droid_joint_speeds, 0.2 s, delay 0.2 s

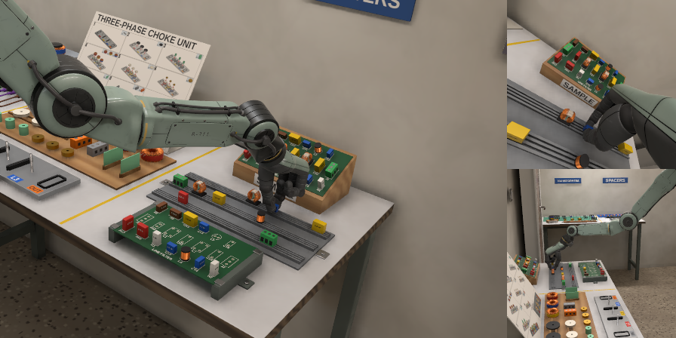R joints -6 32 51 16 -45 -26, 772 128 33, 4 2 -100, 91 40 5, 0, tips 19 44 148, 22 66 150, 8 52 85, -13 48 76. Torso joints 747. Base. Camera 213 -753 628, 44 78 -45, 89 -43 12

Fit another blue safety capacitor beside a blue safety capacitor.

[-0.08, -0.37, 0.83, -0.69, -0.32, 1.10, 1.00, 0.000, 0.000, 0.000, 0.000, 0.000, 0.000, 0.000, 0.000, -0.013, 0.000, 0.005, -0.014, 0.000, 0.000, 0.000, 0.00]
